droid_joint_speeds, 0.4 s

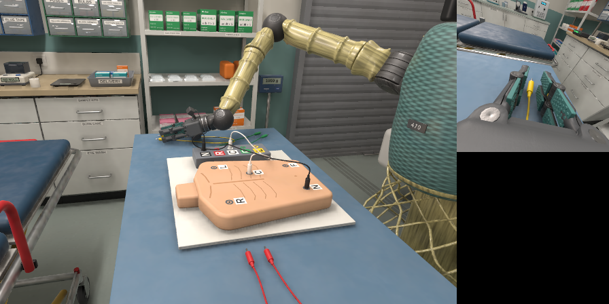R joints 121 53 23 107 -1 56 132, 866 -512 29, 90 -32 -29, -33 -94 -1, 26. Torso joints 564. Base. Camera 1009 591 435, -32 -86 -40, -94 33 3

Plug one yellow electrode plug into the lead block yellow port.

[0.00, 0.00, 0.00, 0.00, -0.01, 0.00, 0.00, 1.00, 0.000, 0.000, 0.000, 0.000]
